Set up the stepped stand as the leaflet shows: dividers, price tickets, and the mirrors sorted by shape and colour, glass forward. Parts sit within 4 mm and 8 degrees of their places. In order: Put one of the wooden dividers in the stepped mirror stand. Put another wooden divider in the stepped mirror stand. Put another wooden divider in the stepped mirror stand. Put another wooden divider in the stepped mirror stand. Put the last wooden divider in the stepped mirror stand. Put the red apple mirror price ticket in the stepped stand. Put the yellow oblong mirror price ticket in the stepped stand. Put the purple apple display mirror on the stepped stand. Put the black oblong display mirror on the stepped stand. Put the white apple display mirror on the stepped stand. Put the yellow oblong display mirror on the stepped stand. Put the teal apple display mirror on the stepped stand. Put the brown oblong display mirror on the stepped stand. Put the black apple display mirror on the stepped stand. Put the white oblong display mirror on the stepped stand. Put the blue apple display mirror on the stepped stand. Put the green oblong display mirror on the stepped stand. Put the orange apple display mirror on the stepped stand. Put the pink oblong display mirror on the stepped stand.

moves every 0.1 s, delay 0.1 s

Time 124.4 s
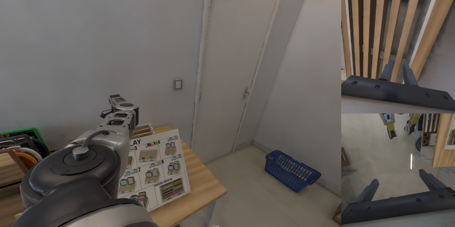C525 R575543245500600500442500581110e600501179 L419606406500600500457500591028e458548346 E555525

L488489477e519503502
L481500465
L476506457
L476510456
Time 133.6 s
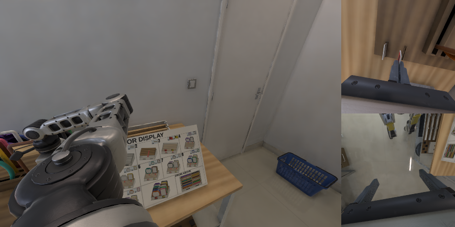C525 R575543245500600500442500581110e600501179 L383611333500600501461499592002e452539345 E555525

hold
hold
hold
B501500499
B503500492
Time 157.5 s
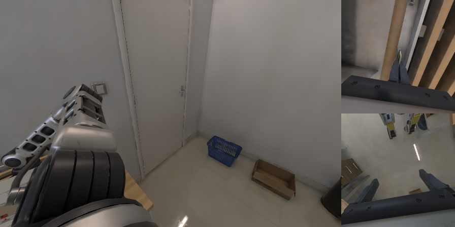C525 R575543245500600500442500581110e600501179 L372628316495600494427500569002e430530335 E555525

L501502501
L501501502501500500500
L500502501504501497500
L499504499506501494500
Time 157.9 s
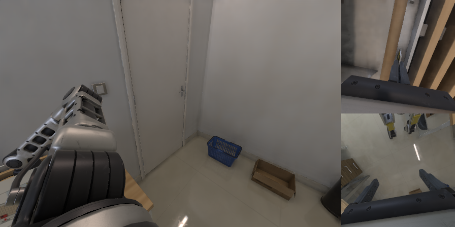C525 R575543245500600500442500581110e600501179 L372629316495600495427500569002e430530335 E555525

L499506499
L500506499
L500504500
hold
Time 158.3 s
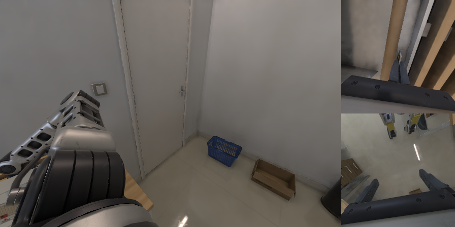C525 R575543245500600500442500581110e600501179 L372631316500600500428500569002e428534333 E555525

hold
L500502500500499500500
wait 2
L500502500500500500512
hold
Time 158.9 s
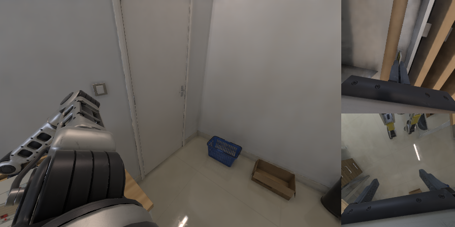C525 R575543245500600500442500581110e600501179 L372631316500600500427500569002e428534333 E555525

hold
hold
hold
hold
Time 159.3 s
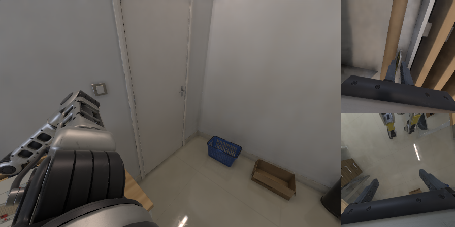C525 R575543245500600500442500581110e600501179 L372632316500600500428500569014e428535333 E555525

L500489500
L500478500
L503472504
L509473509
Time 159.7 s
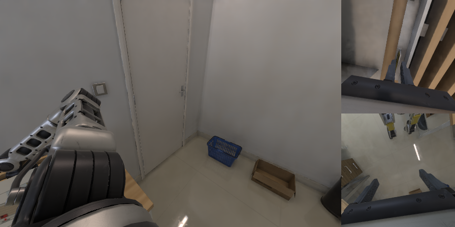C525 R575543245500600500442500581110e600501179 L372627316500600500427500569014e429532334 E555525

L519479519
L527486529
L531491533
L530495532
